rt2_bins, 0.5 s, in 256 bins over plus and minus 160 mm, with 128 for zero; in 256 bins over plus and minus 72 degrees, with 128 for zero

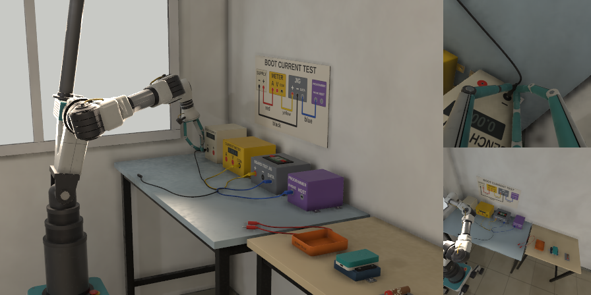R 665 289 52, 29 1 -96, -5 100 0, 4, tips 0 -18 198, 4 1 199, -3 1 199. Base. Camera -314 -2323 695, 37 90 -22, 92 -38 0

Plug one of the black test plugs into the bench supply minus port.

0 129 128 128 128 128 128 214 128 133 126 123 126 124 133 125 125 128 128 128
